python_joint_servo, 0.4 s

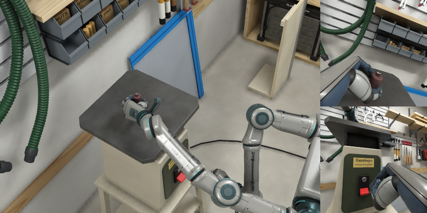R joints 110 -10 46 113 -15 137 -45, 499 53 782, 82 19 -55, 52 -65 56, 0, tips 22 45 80, 18 50 119, 6 36 87, -9 31 78, -20 32 71. L joints 103 11 109 32 -69 -49 57, 803 3 1131, 25 -83 -49, -97 -20 -15, 33, tips 15 -23 122, 22 -71 124, 4 -70 123, -13 -63 119, -27 -65 108. Torso joints 649. Camera 162 965 2379, 32 -58 -75, -90 -43 -6
right.servo_j([1.918, -0.177, 0.804, 1.967, -0.262, 2.396, -0.791])
right.gripper.move(0.000)
right.move_thumb(0.022, 0.045, 0.080)
right.move_index(0.018, 0.050, 0.119)
right.move_middle(0.006, 0.036, 0.087)
right.move_ring(-0.009, 0.031, 0.078)
right.move_little(-0.020, 0.032, 0.071)
left.servo_j([1.798, 0.188, 1.896, 0.555, -1.198, -0.848, 1.003])
left.gripper.move(0.033)
left.move_thumb(0.015, -0.023, 0.122)
left.move_index(0.022, -0.071, 0.124)
left.move_middle(0.004, -0.070, 0.123)
left.move_ring(-0.013, -0.063, 0.119)
left.move_little(-0.027, -0.065, 0.108)
torso.move(0.649)

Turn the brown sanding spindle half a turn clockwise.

right.servo_j([1.920, -0.175, 0.805, 1.969, -0.262, 2.395, -0.791])
right.move_thumb(0.022, 0.046, 0.081)
right.move_index(0.017, 0.050, 0.119)
right.move_little(-0.019, 0.032, 0.071)
left.servo_j([1.896, 0.291, 1.606, 0.869, -1.634, -0.769, 1.746])
left.gripper.move(0.046)
left.move_thumb(0.015, -0.019, 0.122)
left.move_index(0.021, -0.077, 0.124)
left.move_middle(0.004, -0.075, 0.123)
left.move_ring(-0.013, -0.077, 0.119)
left.move_little(-0.027, -0.077, 0.107)
torso.move(0.648)
